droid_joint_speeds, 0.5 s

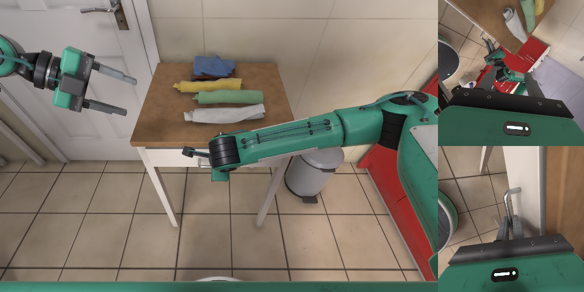R joints 80 20 -106 111 46 -73 11, 530 8 722, 43 10 -90, 90 0 43, 10. L joints 56 66 -41 119 -66 62 -102, 521 209 1011, 20 -81 -56, 45 -43 78, 64. Torso joints 520. Base. Head 0 50. Camera 133 2 1306, 64 0 -77, 0 -100 0

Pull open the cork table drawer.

[-0.04, 0.00, 0.01, 0.16, 0.04, -0.10, 0.10, 1.00, 0.00, 0.00, 0.00, 0.00, 0.00, 0.00, 0.00, 0.42, 0.000, 0.000, 0.000, 0.000, 0.00, 0.00]
